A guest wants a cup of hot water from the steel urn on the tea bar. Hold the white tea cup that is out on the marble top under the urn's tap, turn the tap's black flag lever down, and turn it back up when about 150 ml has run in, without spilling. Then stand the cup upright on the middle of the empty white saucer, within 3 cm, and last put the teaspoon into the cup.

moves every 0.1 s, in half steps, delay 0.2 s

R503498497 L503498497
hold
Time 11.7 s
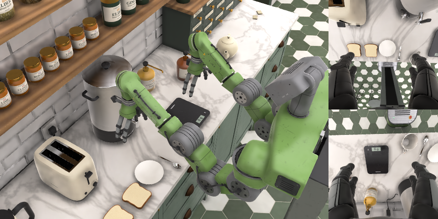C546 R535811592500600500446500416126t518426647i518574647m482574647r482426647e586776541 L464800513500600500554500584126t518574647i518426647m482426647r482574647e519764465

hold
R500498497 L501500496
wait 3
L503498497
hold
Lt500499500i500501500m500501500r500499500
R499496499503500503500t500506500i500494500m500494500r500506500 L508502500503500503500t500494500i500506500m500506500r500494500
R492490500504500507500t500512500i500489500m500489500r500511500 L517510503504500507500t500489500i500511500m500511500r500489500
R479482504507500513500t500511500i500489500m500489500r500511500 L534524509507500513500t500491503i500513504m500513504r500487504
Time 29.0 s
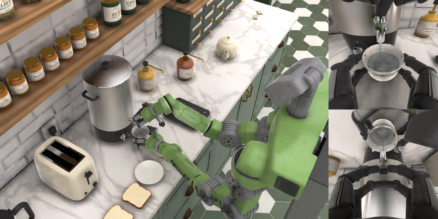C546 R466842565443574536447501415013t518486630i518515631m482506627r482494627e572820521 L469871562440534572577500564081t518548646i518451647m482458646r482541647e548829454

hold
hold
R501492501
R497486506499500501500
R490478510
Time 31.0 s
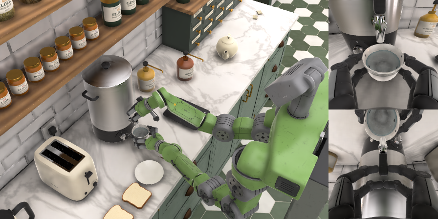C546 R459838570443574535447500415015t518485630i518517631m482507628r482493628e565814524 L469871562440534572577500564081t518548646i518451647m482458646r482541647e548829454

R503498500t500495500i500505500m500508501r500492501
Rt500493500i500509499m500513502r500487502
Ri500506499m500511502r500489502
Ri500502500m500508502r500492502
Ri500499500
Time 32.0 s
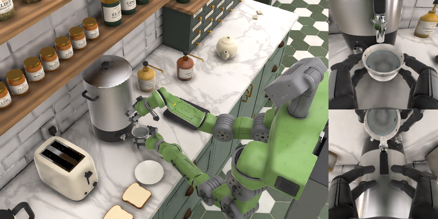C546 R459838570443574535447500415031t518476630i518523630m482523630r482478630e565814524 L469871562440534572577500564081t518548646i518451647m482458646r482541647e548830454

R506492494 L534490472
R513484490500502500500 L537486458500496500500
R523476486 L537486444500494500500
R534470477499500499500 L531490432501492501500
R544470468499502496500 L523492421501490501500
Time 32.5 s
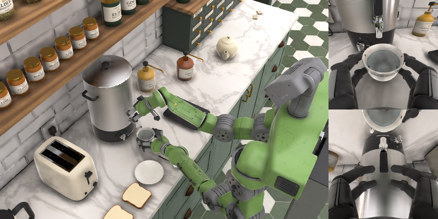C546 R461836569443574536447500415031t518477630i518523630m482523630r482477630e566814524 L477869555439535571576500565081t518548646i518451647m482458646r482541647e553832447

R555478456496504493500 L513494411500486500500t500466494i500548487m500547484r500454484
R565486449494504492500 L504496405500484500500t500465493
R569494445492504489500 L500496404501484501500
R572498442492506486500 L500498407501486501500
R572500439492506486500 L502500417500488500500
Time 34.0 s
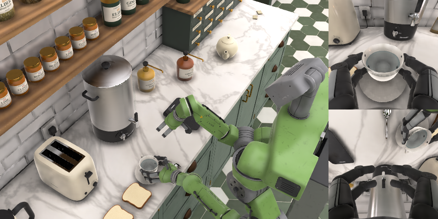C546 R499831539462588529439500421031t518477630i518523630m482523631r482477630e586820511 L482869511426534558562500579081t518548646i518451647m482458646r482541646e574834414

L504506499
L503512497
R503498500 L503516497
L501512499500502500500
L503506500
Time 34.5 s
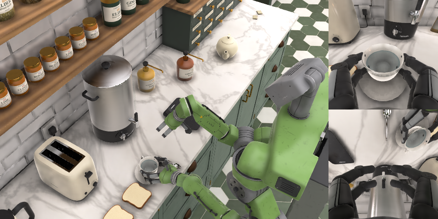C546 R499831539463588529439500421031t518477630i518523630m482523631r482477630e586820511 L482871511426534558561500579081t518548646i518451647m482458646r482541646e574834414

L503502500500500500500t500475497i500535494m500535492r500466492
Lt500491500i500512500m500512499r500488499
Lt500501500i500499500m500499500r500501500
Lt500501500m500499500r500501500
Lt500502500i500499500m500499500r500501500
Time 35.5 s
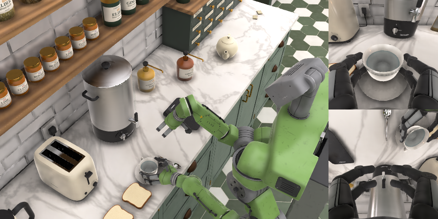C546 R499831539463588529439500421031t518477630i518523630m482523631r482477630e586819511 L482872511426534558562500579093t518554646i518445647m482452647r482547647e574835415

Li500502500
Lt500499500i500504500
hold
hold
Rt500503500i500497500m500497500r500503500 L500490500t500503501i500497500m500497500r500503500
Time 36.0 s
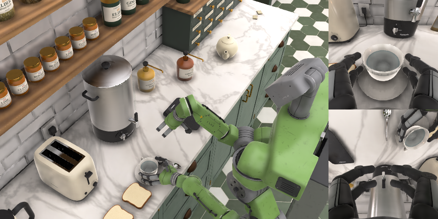C546 R499831539463588529439500421031t518477630i518523630m482523631r482477630e586819511 L482873511426534558562500579099t518557646i518442647m482443647r482557647e574835415

Rt500502500i500497499m500497499r500503499 L500478500t500504501i500496500m500496500r500504500
Rt500506498i500491496m500491496r500509496 L499462501t500503500
Rt500501500i500498500m500498500r500502500e500498500 L493448501e500490500
R501502499t500504499i500494498m500494498r500506498 L484438493500496500500
R501508499499500499500t500499501i500503502m500503502r500496502 L473434482500494500500
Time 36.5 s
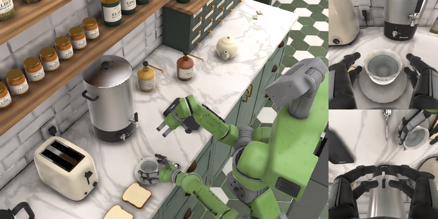C546 R499831539463588529439500421021t518481629i518518628m482517628r482483628e586819511 L481867511426534558562500579105t518560647i518439647m482440647r482561647e574833415

R500524497496500496500t500499501 L456438465500490500500
R499544496493500493500m500504502r500496502 L442442450500484500500
R499566493492500489500 L434448439500480500500
R497584492489498486500 L428452433500480500500
R496594490487498484500 L425452428499480501500
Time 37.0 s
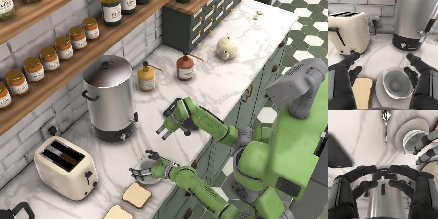C546 R499838538466591526439500421023t518480630i518520630m482519630r482480630e585820511 L470851503421535551555500584105t518561647i518439647m482439647r482561647e574829416

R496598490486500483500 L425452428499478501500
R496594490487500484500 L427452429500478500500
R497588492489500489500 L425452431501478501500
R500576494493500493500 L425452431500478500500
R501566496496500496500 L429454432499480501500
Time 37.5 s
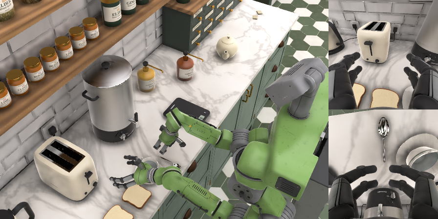C546 R498863535481597515440500420024t518480631i518520630m482519631r482480631e583825513 L450839484414535537539500592105t518561647i518439647m482439647r482561647e571826421

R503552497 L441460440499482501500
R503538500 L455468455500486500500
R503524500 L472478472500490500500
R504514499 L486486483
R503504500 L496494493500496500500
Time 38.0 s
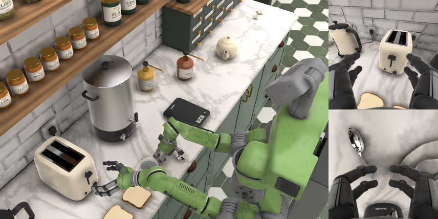C546 R497878534484598512440500420024t518480631i518520630m482519631r482480631e583829513 L433829469409534524525500597105t518561647i518439647m482439647r482561647e561824425

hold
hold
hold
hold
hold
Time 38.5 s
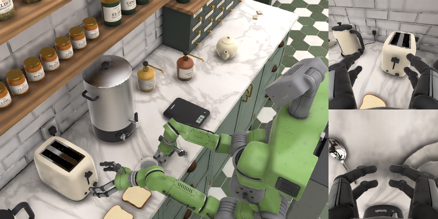C546 R498880534483598512440500420024t518480631i518520630m482519631r482480631e583830513 L432828467409534521523500597105t518561647i518439647m482439647r482561647e559824426

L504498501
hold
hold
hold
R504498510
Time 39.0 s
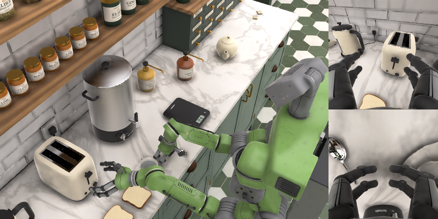C546 R498880534483598512440500420024t518480631i518520630m482519631r482480631e583830513 L432828467409534521523500597105t518561647i518439647m482439647r482561647e560824426

R508498520
R515496535
R520494548500498500500
R522496559
R525498562500498500500
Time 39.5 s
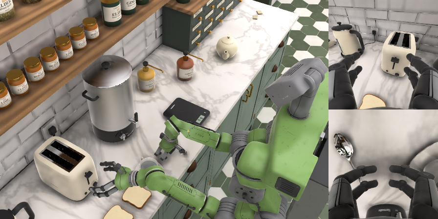C546 R499879540483598512440500420024t518480631i518520630m482519631r482480631e584830514 L432828467409534521523500597105t518561647i518439647m482439647r482561647e560824426

R524502558500498500500e508492520
R520502548500498500500
R514502531
R510502518
R504500510
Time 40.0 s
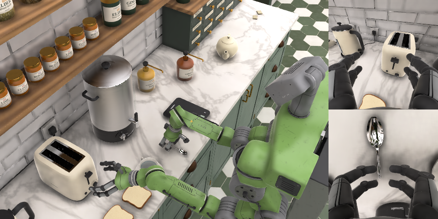C546 R504879554483598511441499419024t518480631i518520630m482519631r482480631e586829519 L432828467409534521523500597105t518561647i518439647m482439647r482561647e560823426

hold
hold
hold
R503500500t500503500i500499500m500498500r500502500
R503504500t500505498i500496498m500495498r500505498
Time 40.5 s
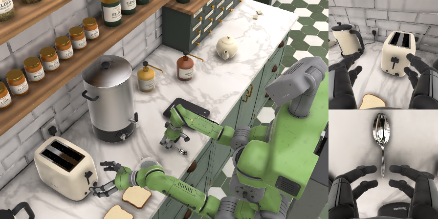C546 R505880556483598512441500419024t518480631i518520630m482519631r482480631e586829520 L432828467409534521523500597105t518561647i518439647m482439647r482561647e560823426

R503508500501498501500t500502500i500499500m500499500r500501500
R501510501t500499501i500499501
R501508501t500498501r500499501
R501504501
R503504500
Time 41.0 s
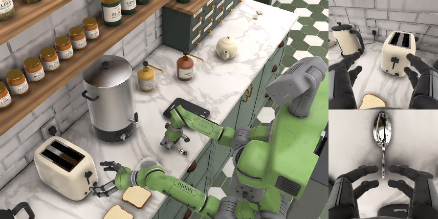C546 R505882557483598512442500418019t518483631i518518630m482518630r482482630e587829520 L432828467409534521523500597105t518561647i518439647m482439647r482561647e560823426

R503506500
R503506500
R501506499
R501506499
R501506499
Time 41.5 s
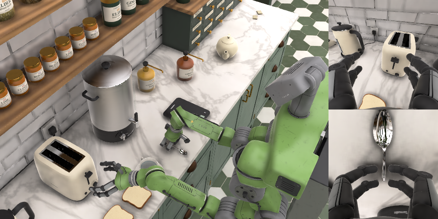C546 R505883557483598512442500418020t518482631i518518631m482518630r482482631e587830520 L432828467409534521523500597105t518561647i518439647m482439647r482561647e560823426

R503508500
R503508500
R504508499
R503498500
Ri500501501
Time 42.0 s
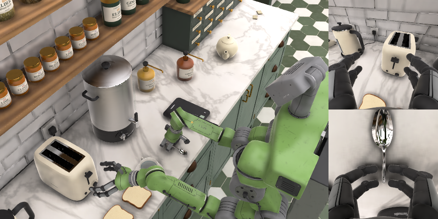C546 R505885557482598512442500418019t518482630i518518630m482518630r482482631e587830520 L432828467409534521523500597105t518561647i518439647m482439647r482561647e560823426

hold
hold
hold
hold
Rt500505500i500495500m500495500r500505500
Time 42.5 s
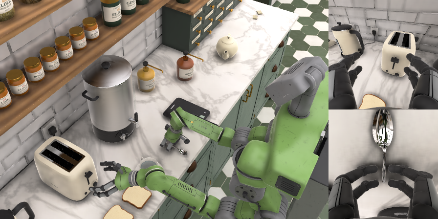C546 R505885557483598512442500418020t518482630i518518630m482518630r482482631e587830520 L432828467409534521523500597105t518561647i518439647m482439647r482561647e560823426

hold
R501500499i500495500m500495500r500505500
Rt500503500i500495500m500495500r500505500
Rt500503500i500495500m500495500r500505500
R503500500t500503500i500495500m500495500r500505500
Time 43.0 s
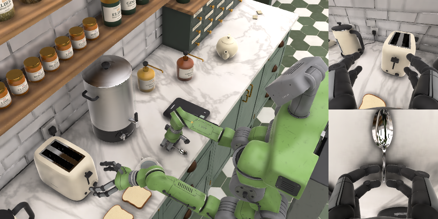C546 R505885557483598512442500418010t518487630i518513630m482513630r482487631e587830520 L432828467409534521523500597105t518561647i518439647m482439647r482561647e560823426

Rt500503500i500495500m500495500r500505500
Rt500498500i500501500m500495500r500505500
Rt500504497i500493495m500493495r500507495
Rt500509494i500485490m500487490r500514490
Rt500514491i500479486m500481485r500519485
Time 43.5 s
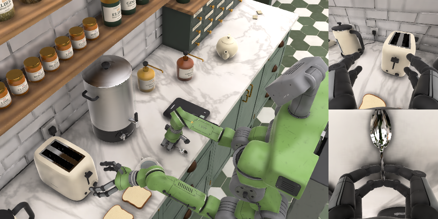C546 R505885557483598512442500418005t518489630i518509631m482507631r482493631e587830520 L432828467409534521523500597105t518561647i518439647m482439647r482561647e560823426

Ri500482488m500482486
Rt500514492i500482489m500481487r500519487
Rt500511494i500485491m500485490r500515490
Rt500508496i500488494m500488493r500512493
Rt500506497i500492496m500492495r500508495
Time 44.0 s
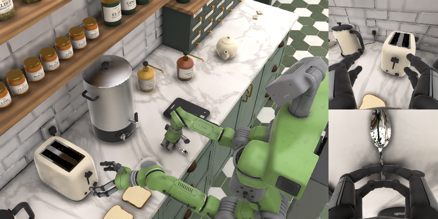C546 R505884557483598512442500418000t518491629i518507629m482505629r482495629e587830520 L432828467409534521523500597105t518561647i518439647m482439647r482561647e560823426

Rt500503499i500496499m500496498r500504498
R501496499
R501492499t500503499i500497499m500497499r500504498
R501482499t500503498
R503470500i500496498m500496498
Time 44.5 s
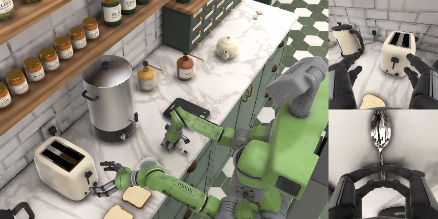C546 R505884557483598512442500418001t518490630i518507630m482506629r482494630e587830520 L432828467409534521523500597105t518561647i518439647m482439647r482561647e560823426

R503462500t500505497i500494497m500494497r500506497
R503456500
R500462500t500506496i500493497m500493496r500507496
R500480500m500492496r500508496
Rt500507495i500492496m500491495r500509495
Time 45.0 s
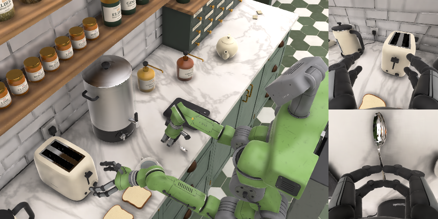C546 R505875557482598512442500418000t518490631i518506630m482506630r482494630e587828520 L432828467409534521523500597105t518561647i518439647m482439647r482561647e560823426

R503500500t500508495i500491495m500490494r500510494
Ri500490495m500489494r500511494
R499494496503500500500
R490482487504500504500t500509494i500489494m500488493r500512493
R476464476507500510500t500510493i500488493m500487492r500513492
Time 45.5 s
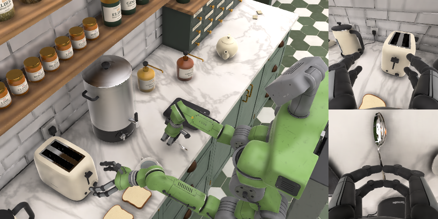C546 R505874557483598512442500418000t518491631i518506630m482506630r482494630e586828520 L432828467409534521523500597105t518561647i518439647m482439647r482561647e560823426

R463448466511500514500
R453434456514500520500t500511492i500487492m500486491r500514491
R449428449516498521500
R448430445516498524500
R446432443516498524500
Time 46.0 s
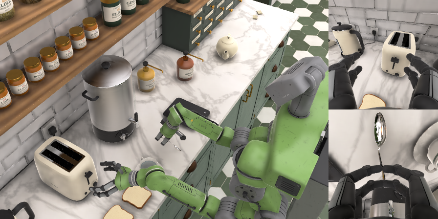C546 R496862549471593521442501418000t519491631i518506630m482505630r482495630e585827517 L432828467409534521523500597105t518561647i518439647m482439647r482561647e560823426

R446438440517498525500
R444448435520496528500t500512491r500515490
R441462429520496531500t500512490i500486492m500485490r500516489
R439470425520496531500t500514489i500484490m500483488r500518488
R445484431518496530500t500515488i500482489m500481487r500519486
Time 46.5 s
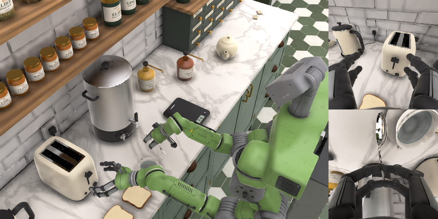C546 R480846533450580535444501417000t519491631i518506630m482505630r482495630e582826509 L432828467409534521523500597105t518561647i518439647m482439647r482561647e560823426

R458502443516496524500t499516487i500482488m500480486r500520485
R473524462510498518500
R490544482
R501558493
R506560500t501514487i500485491m500482487r500518487
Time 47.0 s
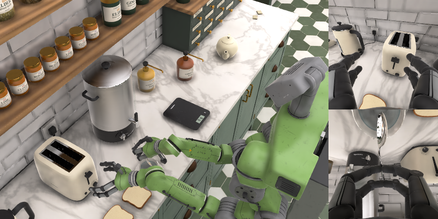C546 R467846519435562543445501416000t518491632i518505629m482505629r482495630e581829501 L432829467409534521523500597105t518561647i518439647m482439647r482561647e560823426

R507552501t501512489i500489495m500486491r500514491
R506540500
R504528499
R504518499i500490495
R504510501t500507495i500494498m500493496r500508496
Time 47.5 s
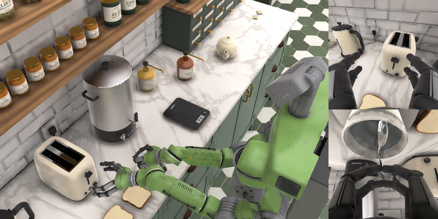C546 R468859518434562543446500416000t519491632i518505630m482505629r482495630e584833501 L432828467409534521523500597105t518561647i518439647m482439647r482561647e560823426

R504504501t499500500i500499500m500499500r500501500
Rt500499500i500501500m500501500r500499500
Rt500498500i500502500m500501500r500499500
Rt500497499i500503499m500501499r500498499
Rt500495499i500507500m500506499r500494499
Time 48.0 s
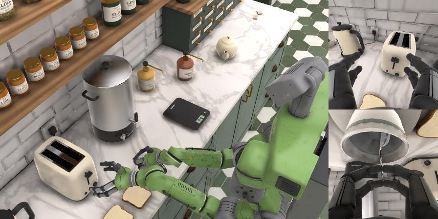C546 R468861518434562543446500416000t518490632i518505630m482507630r482493631e585833501 L432828467409534521523500597105t518561647i518439647m482439647r482561647e560823426

Rt500491499i500512501m500511500r500488500
Rt500492500i500513501m500512501r500488501
Rt500495500m500509501
Rr500496500
hold
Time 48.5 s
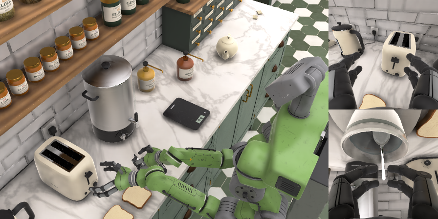C546 R468861518434562543446500416022t518480631i518518630m482518630r482482631e585833501 L432828467409534521523500597105t518561647i518439647m482439647r482561647e560823426

hold
Rt500500499
hold
hold
hold
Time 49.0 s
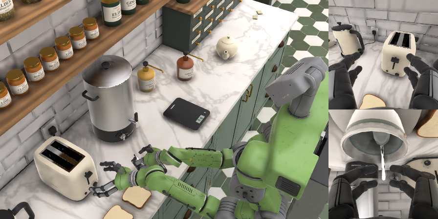C546 R468861518434562543446500416026t518479631i518521631m482521631r482479631e585833501 L432828467409534521523500597105t518561647i518439647m482439647r482561647e560823426

R506492497
R511484494
R520474492
R528464492t500497500i500503500m500503500r500497500
R537450500t500492501i500508500m500508500r500491500
